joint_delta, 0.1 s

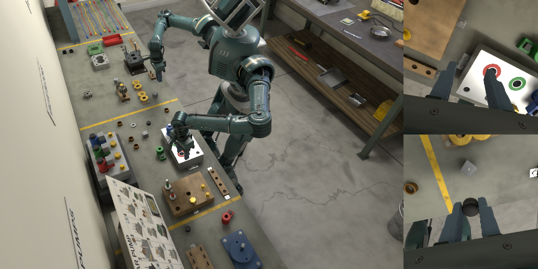R joints 74 67 -78 129 -97 93 -118, 347 -255 131, 0 -2 -100, 0 -100 2, 23. L joints 104 60 -111 104 95 -80 56, 447 303 141, -1 -1 -100, 24 -97 0, 42. Torso joints 442. Base. Camera 729 1041 1160, -30 -59 -75, -90 44 1

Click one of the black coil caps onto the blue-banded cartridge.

R517375506469506533594477 L482487512369513493426500 B500500500
